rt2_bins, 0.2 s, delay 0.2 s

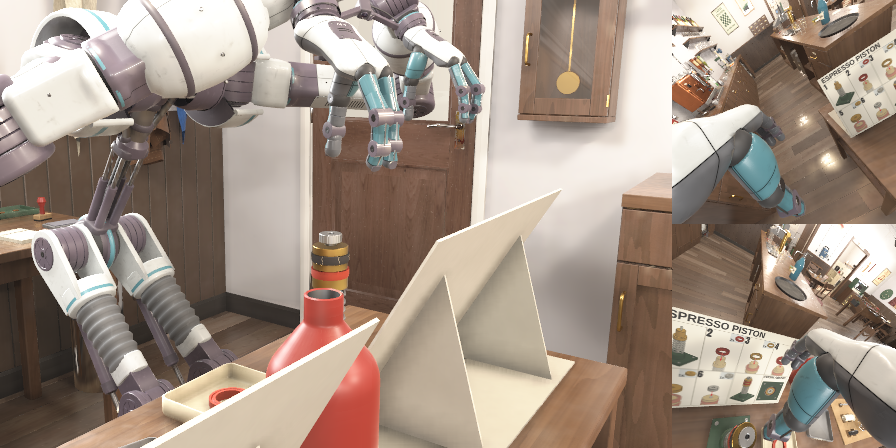R 737 -277 331, -1 2 -100, 89 -46 -1, 101, tips 22 -3 153, 34 116 155, 9 120 154. L 633 192 361, 1 0 -100, -100 0 -1, 102, tips 22 3 153, 30 -118 155, 6 -119 154. Base. Camera 1176 -997 408, -53 82 -20, 84 55 1

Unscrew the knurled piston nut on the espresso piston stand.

0 126 129 127 129 129 99 105 128 134 128 128 122 128 128 122 128 121 124 120 128 128 127 104 128 122 128 128 133 128 128 133 128 128 128 128
